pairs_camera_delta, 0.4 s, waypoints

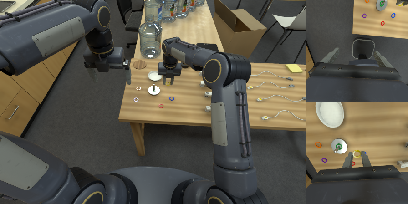R 83 -108 821, 1 58 82, 100 4 -4, 27. L -146 -80 535, 0 58 81, 100 5 -3, 110. Camera 698, 0 -58 -82

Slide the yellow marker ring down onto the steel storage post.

R: position x=-65 y=-5 z=+9 rotation rx=-0.1 ry=-0.2 rz=+0.2 grip=-3 | L: position x=+0 y=+0 z=+0
